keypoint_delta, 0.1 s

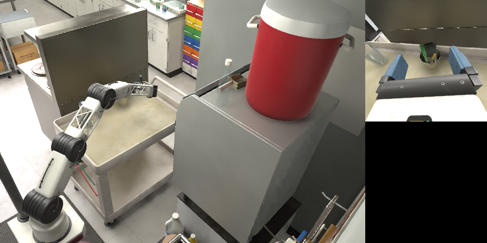R -329 1372 2012, -87 20 46, 47 0 88, 94. Camera 2343, 4 65 76, 100 -6 0

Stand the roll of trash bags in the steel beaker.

done
